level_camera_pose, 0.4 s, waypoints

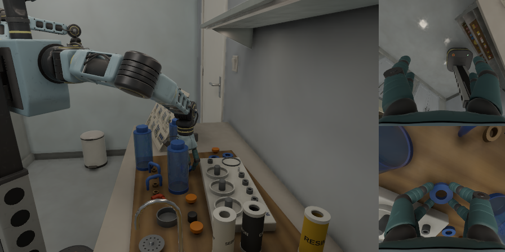R -16 436 827, 0 100 0, -56 0 83, 26, tips 19 -22 130, 19 20 130, -19 20 130, -19 -23 131. L -604 145 1358, 0 100 0, 84 0 -55, 112, tips 19 66 131, 19 -66 131, -19 -66 131, -19 66 131. Base. Camera 470, 0 32 95, 100 0 0
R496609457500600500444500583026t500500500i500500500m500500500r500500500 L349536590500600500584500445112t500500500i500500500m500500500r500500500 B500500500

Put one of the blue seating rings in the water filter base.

R514593448500600500444499583011t500509497i500486495m500487496r500516495 L349536589500600500584500445112
